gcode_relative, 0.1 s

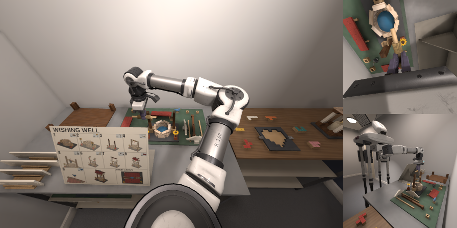R 679 162 205, 0 0 -100, -100 1 0, 9. Base. Camera 252 2 642, 72 2 -70, 3 -100 0

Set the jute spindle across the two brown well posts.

G91 G1 X9.2 Y-20.0 Z7.4 A0.0 B0.0 C0.0 S0.2
